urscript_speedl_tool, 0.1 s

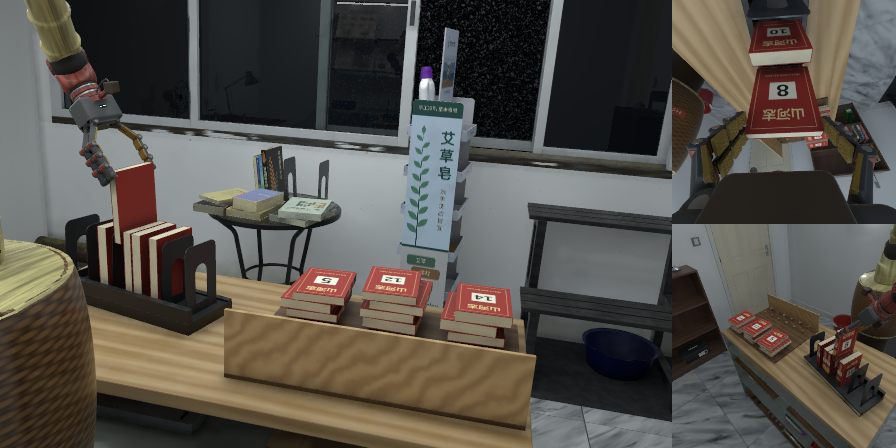R -433 283 1327, 53 81 -23, 46 -4 89, 112. Base. Camera 588, 1 27 96, 100 -5 0

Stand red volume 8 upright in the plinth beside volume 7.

speedl(in_tool([0.098, -0.002, 0.157, 0.00, 0.00, 0.00]), a=5)
rq_move(56)
set_base([0.000, 0.000, 0.00])
